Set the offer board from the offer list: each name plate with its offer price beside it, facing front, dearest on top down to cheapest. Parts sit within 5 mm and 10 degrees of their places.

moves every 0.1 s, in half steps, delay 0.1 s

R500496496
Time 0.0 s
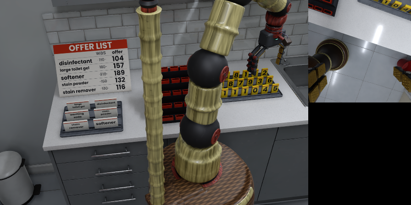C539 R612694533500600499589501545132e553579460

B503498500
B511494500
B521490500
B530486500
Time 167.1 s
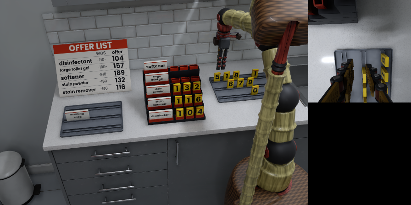C539 R585743621500600499489501599026e606650519

R558540579
R553544571
R544550558
R532550545
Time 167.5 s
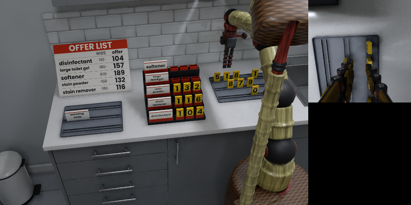C539 R597752637499600498489501599026e609659534

R519546530
R512538517
R505528506
R502516500
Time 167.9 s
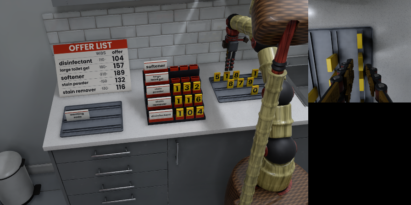C539 R601762644500600499489501599026e611666542

hold
R500500496502500500500
hold
hold
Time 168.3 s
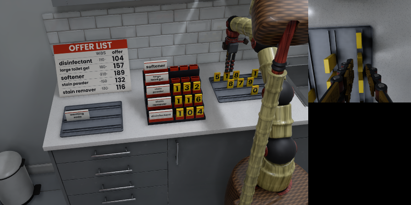C539 R601763644500600500489500599026e611666542

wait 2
R498496496
R495494494
hold
R498496496
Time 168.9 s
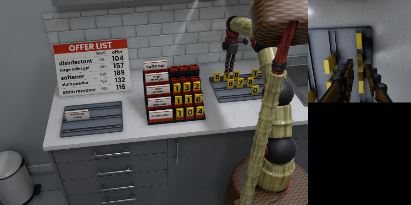C539 R601763644500600500489500599026e611666542

hold
hold
R500504498
R500514500500502500500
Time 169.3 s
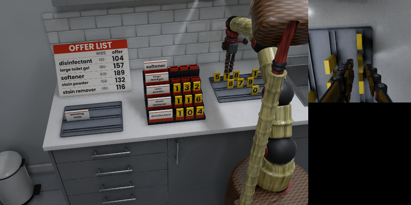C539 R601763643500600500489500599026e611666542

R500528500
R500536500
R500536498
R500530496
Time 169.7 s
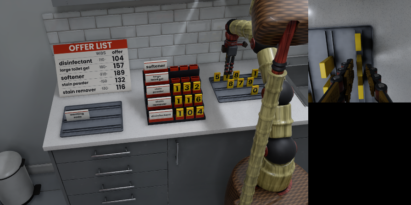C539 R601769644500600500490500599026e611668544

R500518496
R500510496
hold
hold
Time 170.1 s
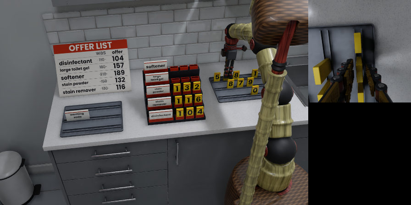C539 R601774644500600500490500599026e611670545

hold
R500496498500500500474
hold
hold
hold
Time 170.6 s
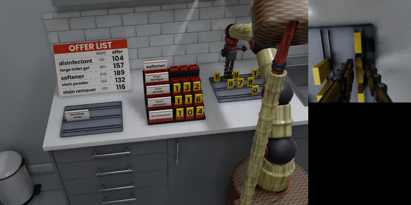C539 R601775644500600500490500599026e611670545

R498496496
hold
hold
hold
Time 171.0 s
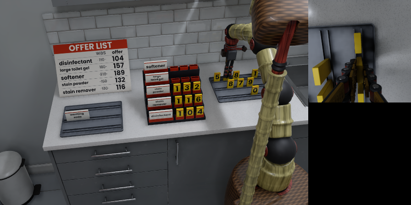C539 R601775644500600500490500599012e611670545

hold
hold
R500492498
R500482498
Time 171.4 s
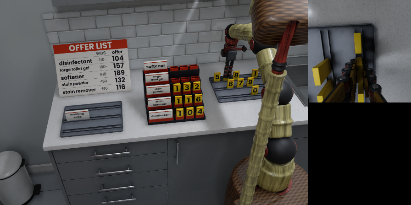C539 R601775644500600500490500599011e611670545

R499464494
R497442492
R490426477
R480418454
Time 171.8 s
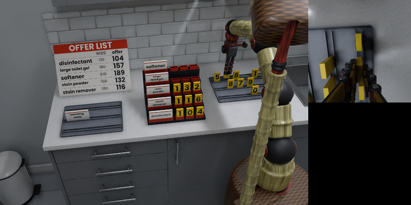C539 R601767643500600500490500599011e611668543

R470418433
R463424421
R458434417
R454442416
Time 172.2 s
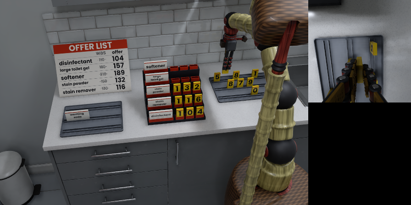C539 R594751629500600501490499599011e609656529

R446448417
R442452415
R436454418
R432454420498498500500
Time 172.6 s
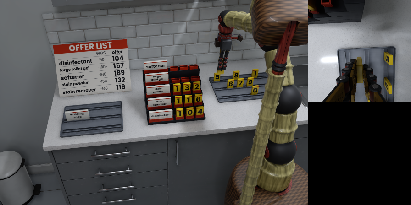C539 R583740612500600501490499599011e607648514

R427452426
R421452433
R416454441
R411458450
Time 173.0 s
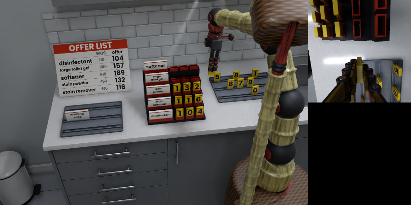C539 R567731598501600501489499599011e605643502

R404462461
R399466471
R396474484
R395482494
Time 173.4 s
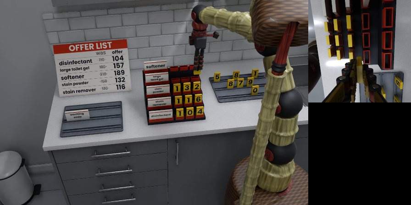C539 R546723590501600501489500599011e600642499

R404494503500498502500
R417504510500498502500
R437512512
R457522512
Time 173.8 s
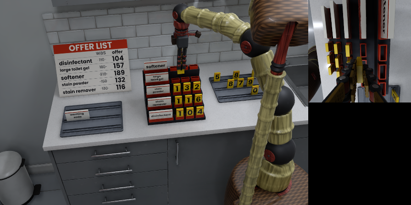C539 R526723592501600500488500599011e589646506

R477524508
R490518503
R500510498
R502502498
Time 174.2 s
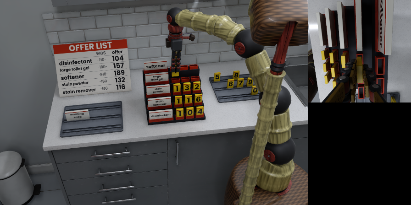C539 R521728593501600500488500599011e585649509

hold
hold
hold
hold
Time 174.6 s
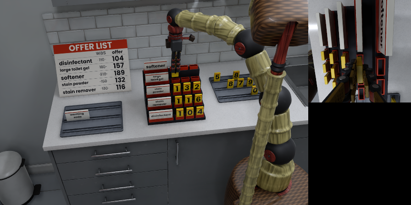C539 R521728593501600500488500599011e585650509

hold
R508496499
hold
hold
R504496500
